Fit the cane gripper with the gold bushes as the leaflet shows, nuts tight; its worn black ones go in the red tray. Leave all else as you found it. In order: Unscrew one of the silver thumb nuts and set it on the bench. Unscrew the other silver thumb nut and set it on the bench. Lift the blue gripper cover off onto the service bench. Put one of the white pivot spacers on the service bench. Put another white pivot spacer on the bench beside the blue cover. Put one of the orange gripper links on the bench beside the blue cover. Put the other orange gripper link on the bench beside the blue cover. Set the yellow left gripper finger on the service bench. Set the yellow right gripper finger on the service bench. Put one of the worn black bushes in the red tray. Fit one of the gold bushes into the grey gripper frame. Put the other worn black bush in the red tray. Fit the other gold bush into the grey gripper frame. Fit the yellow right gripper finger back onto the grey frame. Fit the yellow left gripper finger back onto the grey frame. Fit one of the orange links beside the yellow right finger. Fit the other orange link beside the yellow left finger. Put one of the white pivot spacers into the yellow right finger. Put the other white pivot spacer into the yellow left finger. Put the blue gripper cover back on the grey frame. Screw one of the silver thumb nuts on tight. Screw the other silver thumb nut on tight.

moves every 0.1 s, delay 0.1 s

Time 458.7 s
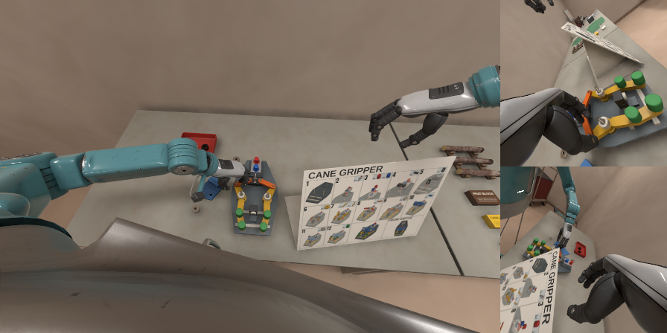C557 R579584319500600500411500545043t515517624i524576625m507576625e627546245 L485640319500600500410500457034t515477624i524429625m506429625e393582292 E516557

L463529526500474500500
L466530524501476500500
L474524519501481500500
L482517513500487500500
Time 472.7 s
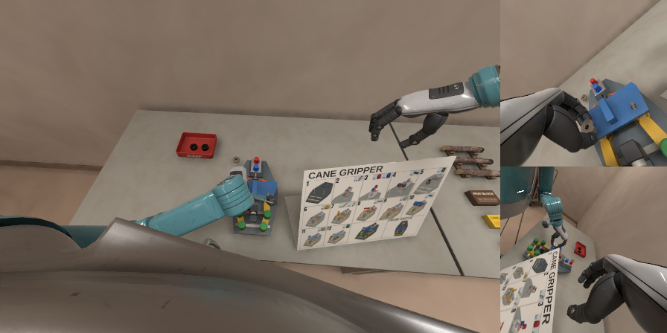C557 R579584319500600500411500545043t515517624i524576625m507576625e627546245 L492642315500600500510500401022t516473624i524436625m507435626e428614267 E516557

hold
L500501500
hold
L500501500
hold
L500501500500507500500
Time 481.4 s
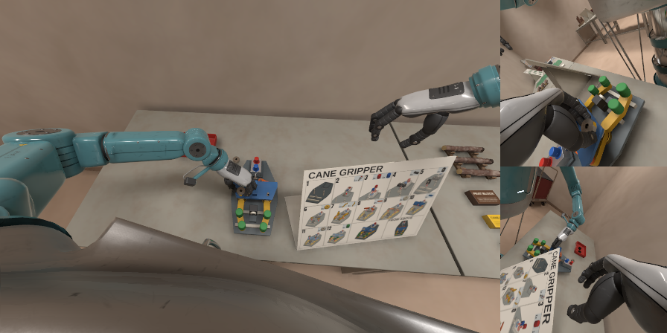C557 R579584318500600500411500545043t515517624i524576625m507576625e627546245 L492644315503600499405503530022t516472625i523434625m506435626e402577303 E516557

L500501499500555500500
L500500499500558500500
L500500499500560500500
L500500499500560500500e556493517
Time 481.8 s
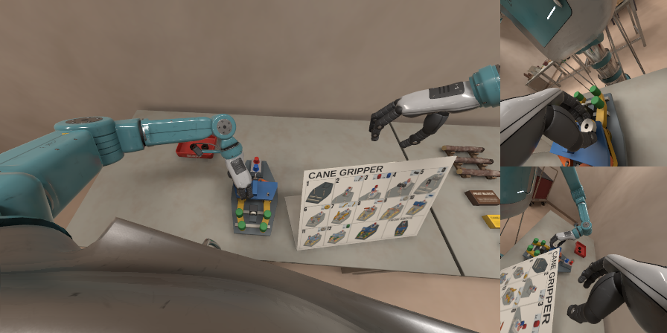C557 R579584318500600500411500545043t515517624i524576625m507576625e627546245 L492644315502600497456504589022t515472625i523434625m506435626e419578312 E516557

L500500499500560501500e555488515
L499500499501559501500t500480493m499510495
L499500499501558501500
L499500499500555501500e536489503
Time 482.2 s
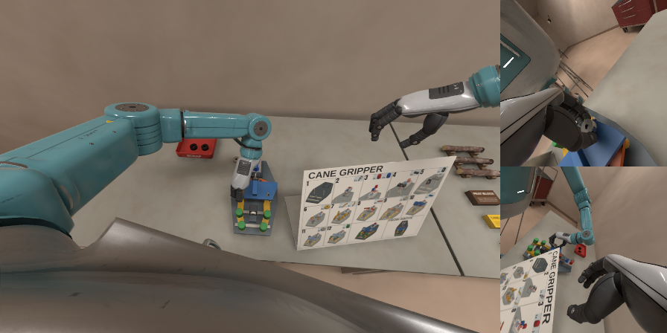C557 R579584318500600500411500545043t515517624i524576625m507576625e627546245 L492644315499600496539504592022t515472625i523435625m506436625e441575317 E516557

L500500500500546500500e528483504
L499500500501534500500
L499500500501518500500
hold
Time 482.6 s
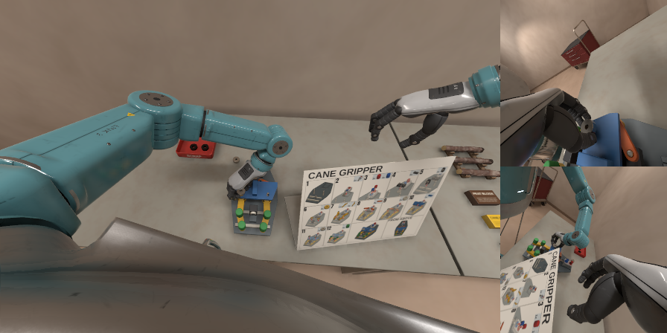C557 R579584319500600500411500545043t515517624i524576625m507576625e627546245 L492644315497600498584503554022t514473624i523435625m506436625e453570319 E516557

hold
L499500500500498500500t501485496i500506499m500506498
L499499500500495500500t500496499i500502499m500502499
L499498500500483500500t500501500i500499500m500499500
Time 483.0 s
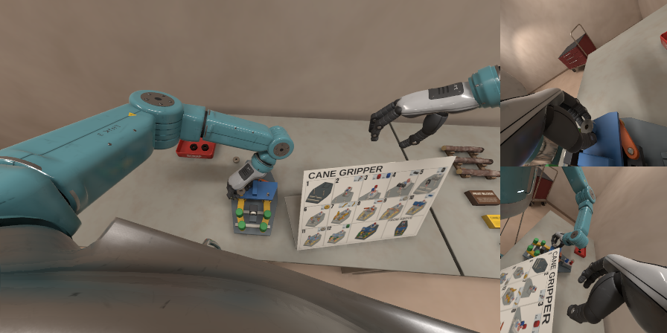C557 R579584319500600500411500545043t515517624i524576625m507576625e627547245 L492644315497600498584504554022t514473624i524435625m506436625e453570319 E516557

L499496500500470500500t500501500i499498500m500499500e486501502
L500495500500457500500t501501500i500498500m500498500e477501502
L500494500500447500500t501501500i500497500m500498500e466503501
L499496500500441500500t501504500i500495500m500495500e456505498
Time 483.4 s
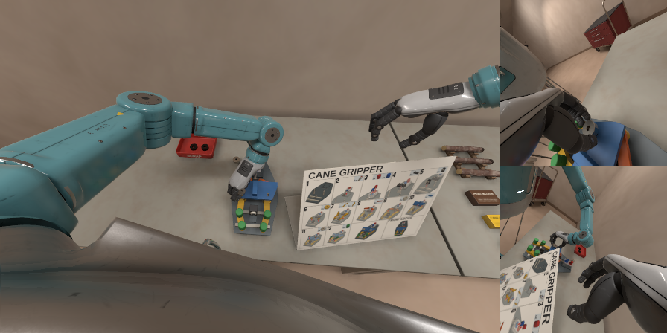C557 R579584319500600500411500545043t515517624i524576625m507576625e627546245 L492642315498600497550504587027t514476625i523433625m506434625e448570319 E516557

L499498501499440500500i500496500e450506494
L500499500499440500500t501502500m501496500
L500500500499439499500
L500500500500439499500e442500482
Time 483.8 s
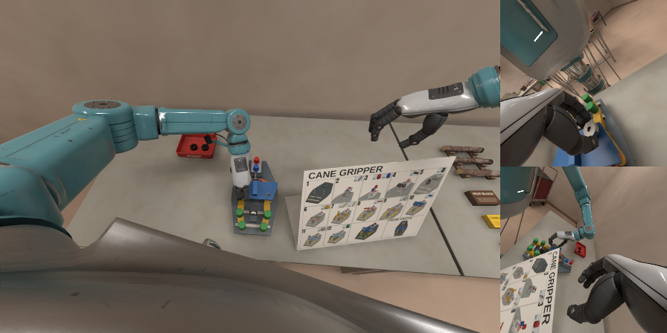C557 R579584319500600500411500545043t515517624i524576625m507576625e627547245 L492642315500600496477504597035t514479625i523429625m506429625e428573317 E516557

L499500500500441499500
L500499500500446499500
L500499500500451498500
L500499499500455498500e471503479
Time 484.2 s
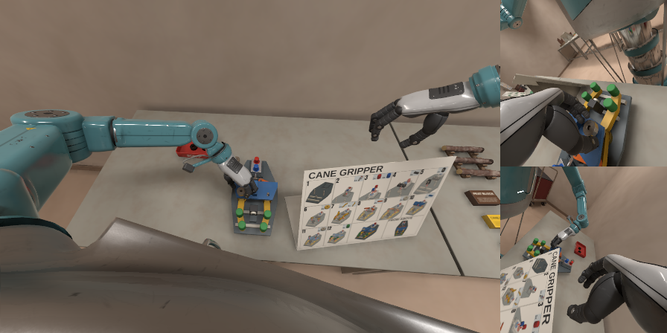C557 R579584318500600500411500545043t515517624i524576625m507576625e627546245 L492642315503600498412503548035t515479625i523429625m507428625e407572309 E516557

L501499497500457498500e477519471
L501499498500458498500e483531464
L501500499501455499500
L501500500501451500500
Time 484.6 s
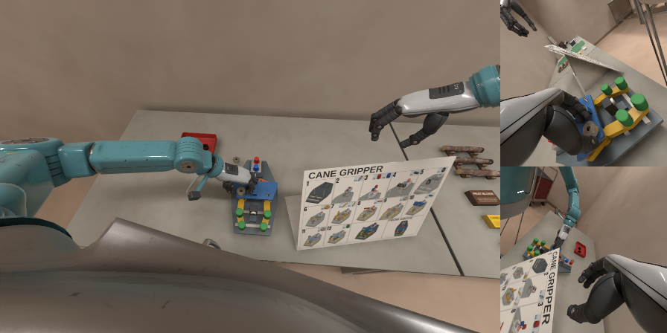C557 R579584319500600500411500545043t515517624i524576625m507576625e627546245 L492642314505600500402505479035t515479625i523429625m507428625e397578298 E516557

L501499501502448499500
L501499501502444499500
L501500501502441500500
L501503500502441500500
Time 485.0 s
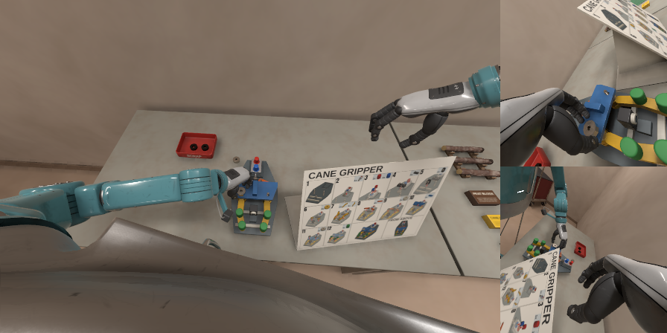C557 R579584319500600500411500545043t515517624i524576625m507576625e627546245 L492642315504600504445506417035t515479625i523429625m507428625e401595284 E516557

L500505500501445501500e558538471
L500505499501455501500e552525480
L501503499501468501500e539515487
L501502499501483501500
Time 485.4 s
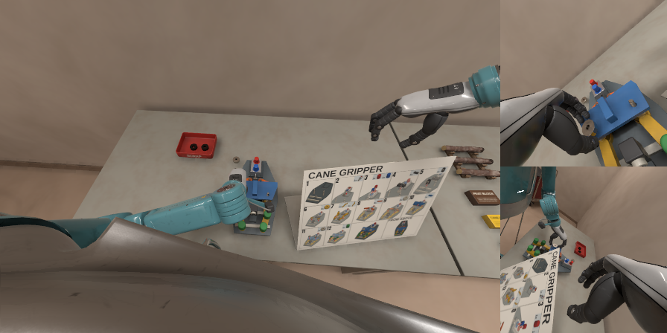C557 R579584319500600500411500545043t515517624i524576625m507576625e627546245 L492644315500600506513506401035t515479625i523429625m507428625e423611272 E516557

hold
hold
hold
Lt500494500i500502501m500504500
Lt500493500i500503501m500505500
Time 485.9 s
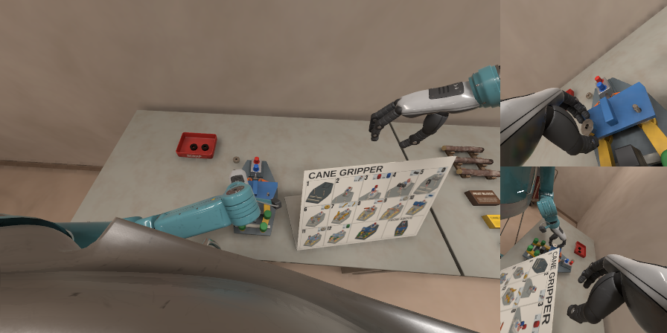C557 R579584319500600500411500545043t515517624i524576625m507576625e627546245 L492644315498600507522507403035t515479625i523429625m507428625e428613270 E516557

Li500504500m500505500
Lt500499500i500506500m500505500
Li500506500m500505500
Lt500498500i500501500m500501500
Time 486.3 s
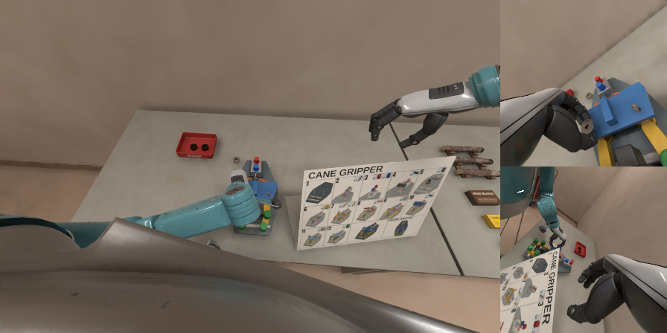C557 R579584319500600500411500545043t515517624i524576625m507576625e627546245 L492644315498600507522507403026t515474625i523432626m507433625e428613270 E516557

Lt501489498i500503499m500503499
Lt502481495i499506498m499506497
L500500500500504500500t502478493i499509497m499509496
L500500501500516500500
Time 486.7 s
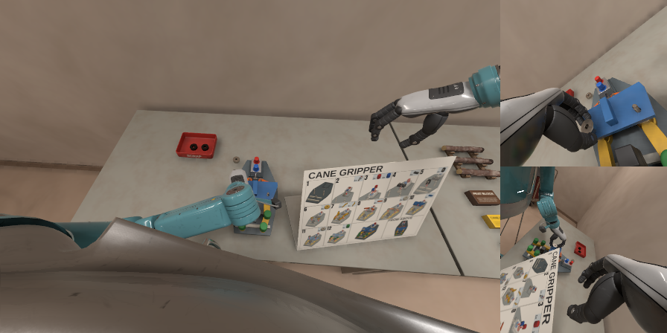C557 R579584319500600500411500545043t515517624i524576625m507576625e627546245 L492644315498600507522507403023t515473625i524434626m506435625e428613270 E516557

L499500501500531500500t502479494i499510497m500510497
L499500501500546500500e447473522
L500500501500555500500
L500500500499559499500
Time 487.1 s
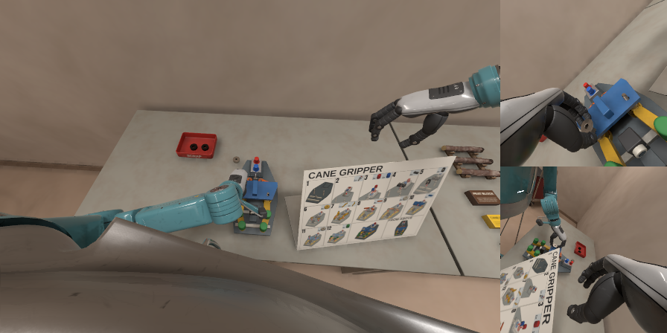C557 R579584319500600500411500545043t515517624i524576625m507576625e627546245 L492644315500600507481507402022t516472625i524435625m506436625e415607275 E516557

L500500500499559499500
L499500500499555499500
L499500499499551499500
L500500499499546499500
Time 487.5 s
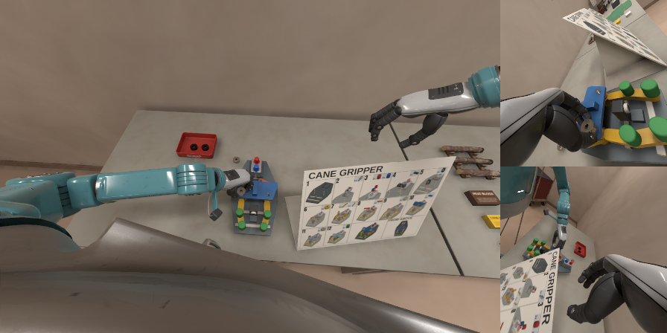C557 R579584319500600500411500545043t515517624i524576625m507576625e627547245 L492644315505600504415506448022t516472625i524435625m506435625e398589289 E516557

L500500500499541499500
L499500501499539500500
L499500501499540500500
L500500500499542500500
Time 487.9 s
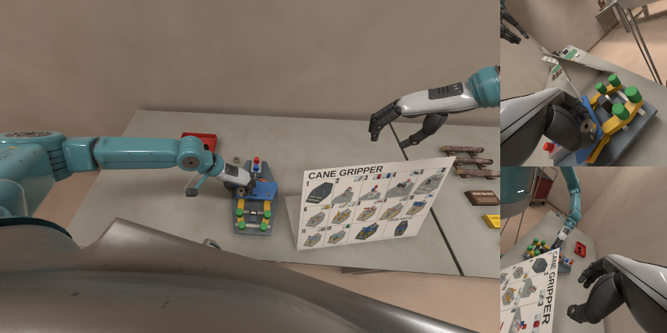C557 R579584319500600500411500545043t515517624i524576625m507576625e627547245 L492644315506600500400506507022t515472625i524435625m506435626e399575302 E516557

L500500500499545500500
L500500500500551500500
L500500499500556500500
L500500499500559500500e557499521
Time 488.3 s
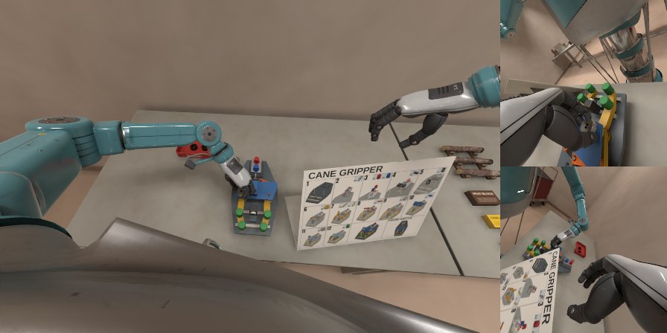C557 R579584319500600500411500545043t515517624i524576625m507576625e627546245 L492644315505600496419507559022t516471625i524434625m506435626e412576310 E516557

L500500499500560500500
L500500499500561501500
L500500499500560501500e556493508
L500500499500559501500
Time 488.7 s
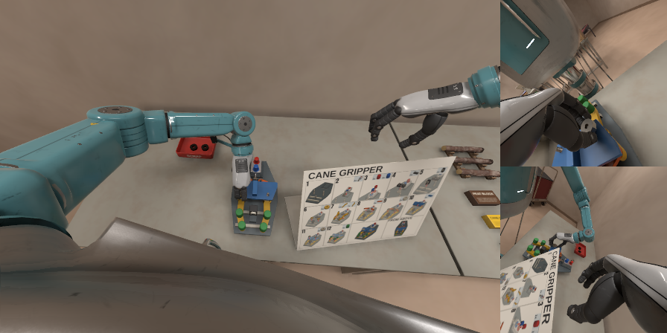C557 R579584319500600500411500545043t515517624i524576625m507576625e627547245 L492644315500600493503507600022t515472625i524435625m506435626e436575317 E516557

L499500499501557501500
L499500499501548500500
L499500499501537500500e518493501
L499500500501521501500t500479493m500510495
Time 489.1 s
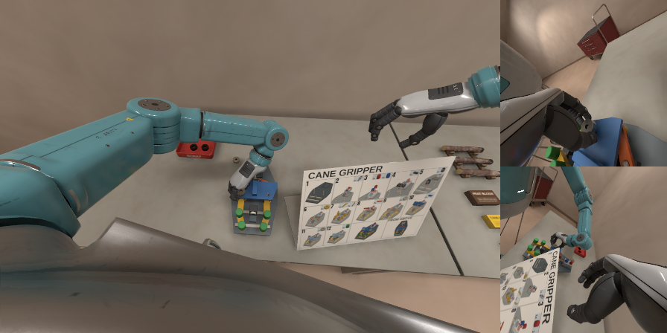C557 R579584319500600500411500545043t515517624i524576625m507576625e627547245 L492644315495600494568507573022t516472625i524435625m506435626e452573318 E516557

L499500500500508501500
hold
hold
L499500500501498500500t501483495i498508498m500508497
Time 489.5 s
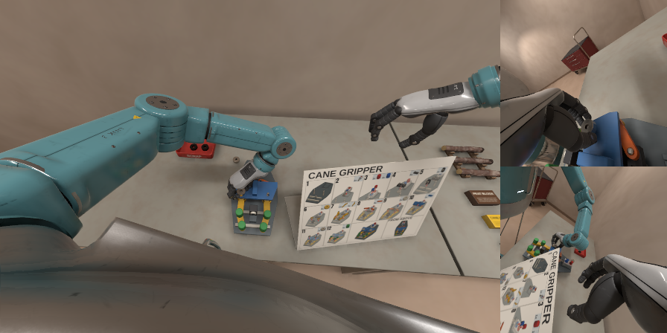C557 R579584319500600500411500545043t515517624i524576625m507576625e627546245 L492644315493600495584508553022t515472625i524435625m506435625e455571318 E516557

L499500500501495500500t500493498i499503499m500503499
L499498500501484500500t500501500i500499500m500499500
L499496500500471500500m500499500
L499494500500457500500t501501500i500498500m500498500
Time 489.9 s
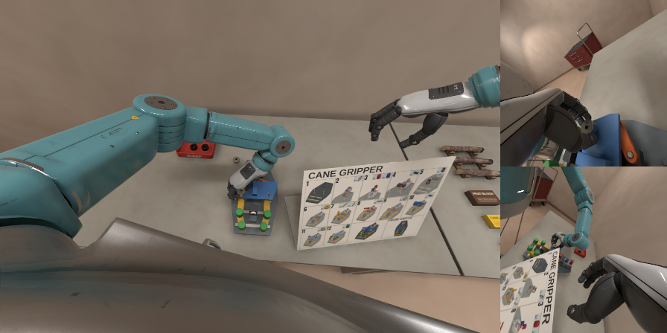C557 R579584319500600500411500545043t515517624i524576625m507576625e627547245 L492644315494600496581508558024t514474625i524435625m507435625e454572318 E516557

L499494500500447500500t501501500i500497500m500498500e464503502
L499497501499442500500t501504500i500495500m500495500e455504500
L499498501499441500500t501504500i500495500
L499500500499441499500t501503500i500497500
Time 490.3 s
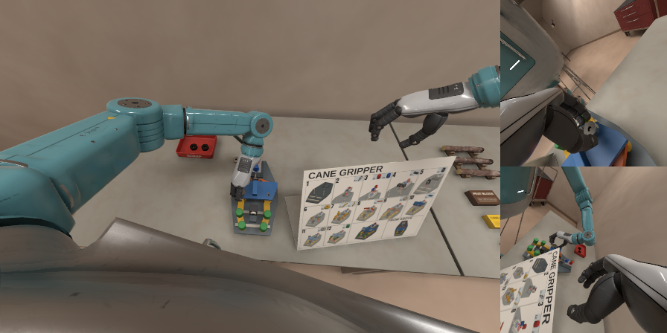C557 R579584319500600500411500545043t515517624i524576625m507576625e627546245 L492642315498600492519508598030t515476625i524431625m507431626e440573318 E516557

L499500500500440499500t500500499e439503484
L499500499500440499500
L499499499500441499500
L499500499500448499500
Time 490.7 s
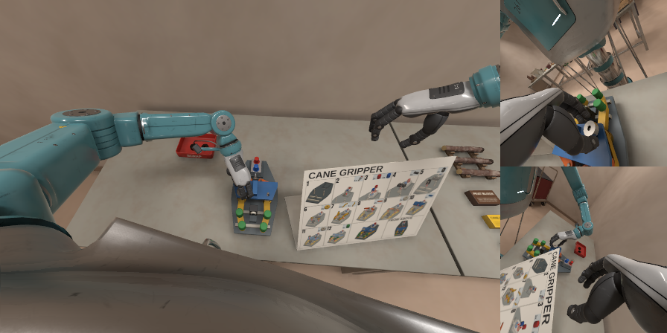C557 R579584319500600500411500545043t515517624i524576625m507576625e627546245 L492642315504600494438508578035t515478624i524428625m507429626e416575312 E516557

L500500499500455498500e465493482
L501500499500458498500
L501499498500460498500e477509476
L501499497500461499500e482528465
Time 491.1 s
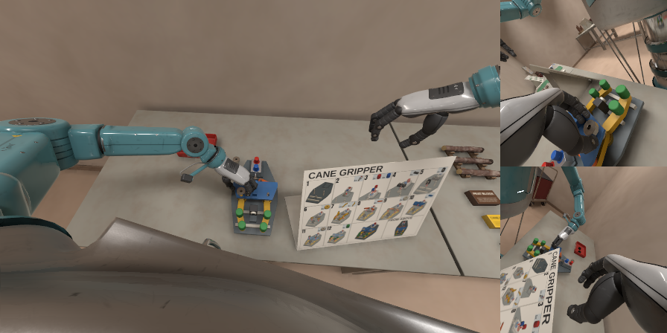C557 R579584319500600500411500545043t515517624i524576625m507576625e627546245 L491642315507600497404508527035t515478624i524428625m507429626e400573305 E516557

L500500498501460499500e489537460
L501500499501457499500
L501499500501454499500
L501499500502449500500
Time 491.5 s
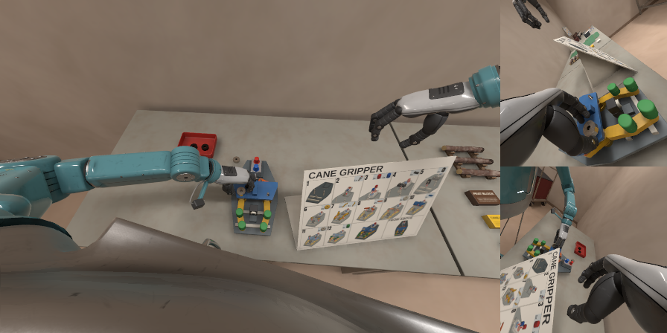C557 R579584319500600500411500545043t515517624i524576625m507576625e627546245 L492642314508600502405509470035t515478624i524428625m507429626e395585290 E516557

L501500500502444500500
L501502500502441500500
L501504500502441501500
L501505499501449501500e562531470
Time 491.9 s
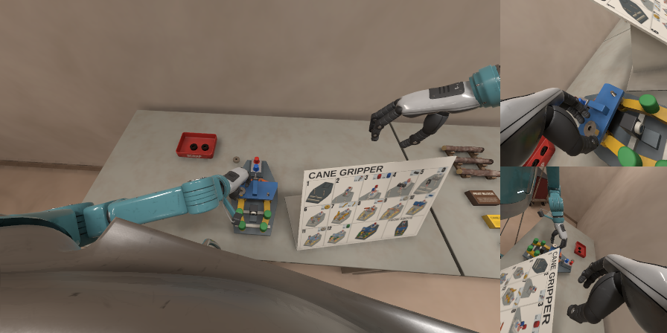C557 R579584319500600500411500545043t515517624i524576625m507576625e627546245 L492642315505599509461510408035t515478624i524428625m507429626e409605272 E516557

L501504499501460501500e551518481
L501503499501474501500e534509489
hold
hold
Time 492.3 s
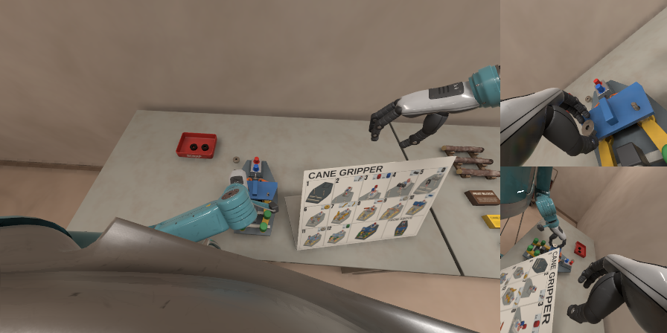C557 R579584319500600500411500545043t515517624i524576625m507576625e627546245 L492644315499599511516511402035t515478624i524428625m507429626e429615263 E516557

L500500500500500501500
L500500500
hold
Lt500497501i500504500m500504500
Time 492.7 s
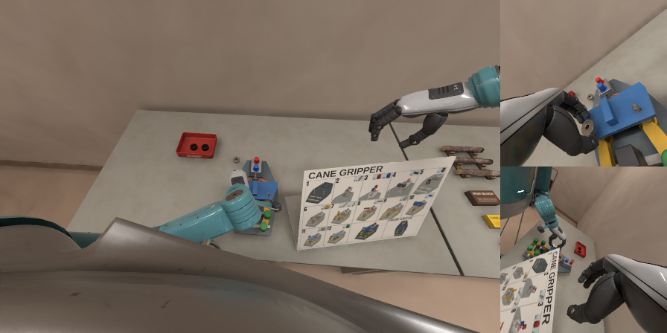C557 R579584319500600500411500545043t515517624i524576625m507576625e627547245 L492644315497599511521511403035t515478624i524428625m507429626e430615263 E516557

Lt500496501i500505500m500506500
Lt500496500i500505500m500506500
Lt500494500i500505500m500506500
Lt500499500i500505500m500506500
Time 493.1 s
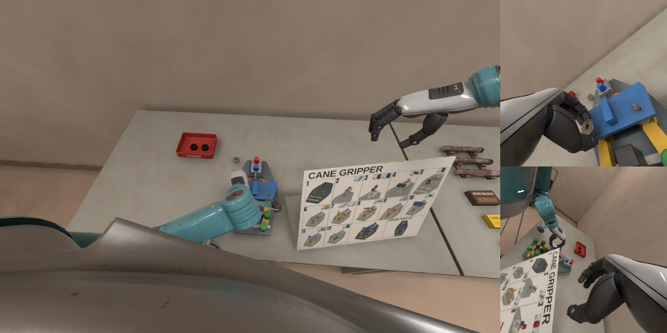C557 R579584319500600500411500545043t515517624i524576625m507576625e627547245 L492644315497599511521511403028t515476625i524432625m507433626e430615263 E516557

Li500503500m500501500
Lt501491498i499503499m499504498
Lt501482495i499506498m499507496
L500500499500503500500t502478493i498509497m499510495
L500500500500515500500
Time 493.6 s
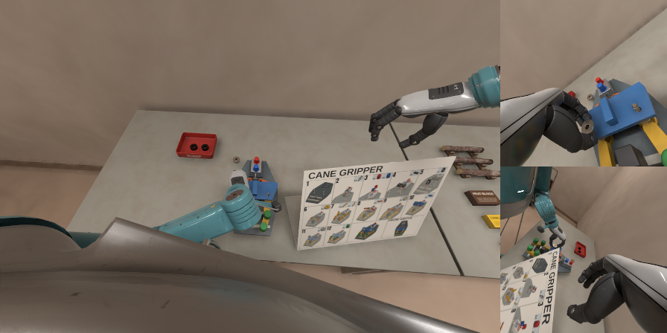C557 R579584319500600500411500545043t515517624i524576625m507576625e627547245 L492644315497599511521511403023t515474625i524435626m506436626e430615263 E516557

L499500501500529500500i498510497m500511496
L499500501500544499500e444478523
L499500501500554499500t501480494
L499500500499559500500
